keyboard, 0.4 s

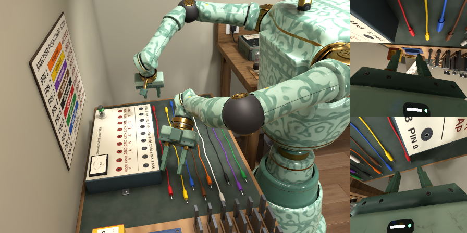R -132 616 1070, -1 91 41, -100 1 -4, 45. L -45 615 626, -27 62 -73, 94 1 -34, 41. Base. Camera 699, -3 56 82, 100 6 0

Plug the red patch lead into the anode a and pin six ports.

R> f49 w2 e1 x28 L> a6 f50 s3 x9
